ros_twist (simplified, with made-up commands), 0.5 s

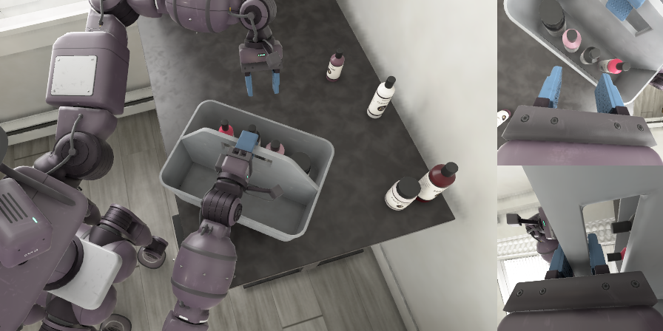R 566 412 262, -3 100 0, 0 0 -100, 25. L 548 549 285, 26 -48 -84, -89 -46 -1, 52. Camera 732 36 1020, -17 38 -91, 93 37 -2

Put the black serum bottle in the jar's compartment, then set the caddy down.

right_twist: {linear: {x: 0.000, y: 0.001, z: -0.087}, angular: {x: 0.01, y: -0.01, z: 0.00}}
right_gripper: {position: 0.000}
left_twist: {linear: {x: 0.001, y: 0.004, z: 0.001}, angular: {x: 0.00, y: 0.00, z: 0.00}}
left_gripper: {position: 0.052}
